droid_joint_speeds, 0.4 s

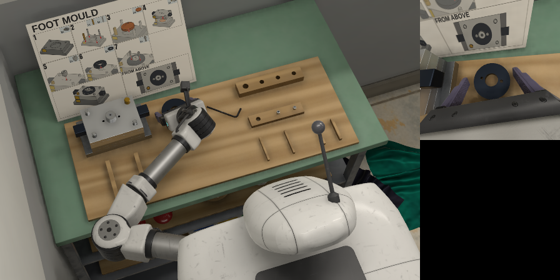R joints -68 81 93 124 140 75 -71, 792 64 34, 70 12 -71, 17 -99 1, 96. Torso joints 557. Base. Camera -196 278 1684, 46 -15 -88, -30 -95 1

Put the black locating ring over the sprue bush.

[0.01, -0.01, 0.02, -0.01, 0.02, -0.01, 0.00, 0.12, 0.000, 0.000, 0.000, 0.000]
